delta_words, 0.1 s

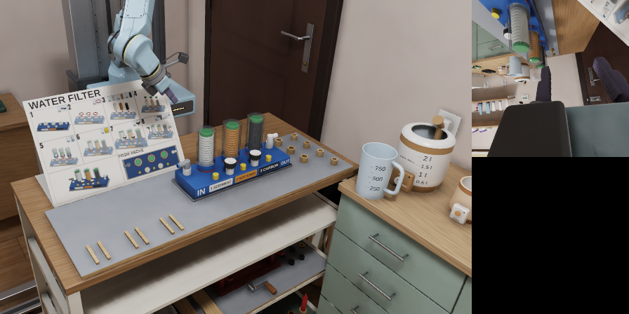R -153 519 1190, 46 82 33, -60 1 80, 60. Base. Camera 1584, 3 51 86, 100 -5 0

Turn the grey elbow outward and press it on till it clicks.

R left 1 up 4 away 3 tipaway 0 B500500500
